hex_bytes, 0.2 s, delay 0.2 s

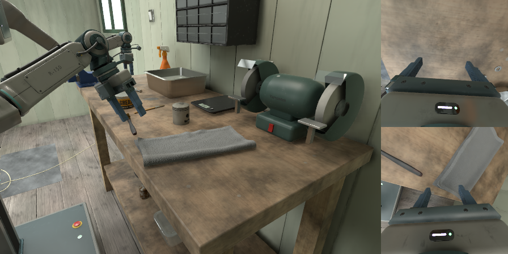R -173 232 627, 42 91 -2, 80 -39 -46, 70. L -407 261 1511, 0 100 0, 53 0 -85, 110. Camera 327, 0 40 92, 100 1 0

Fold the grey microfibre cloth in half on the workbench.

7E88048D499D7907FCB547FC7FF7FD800800800000
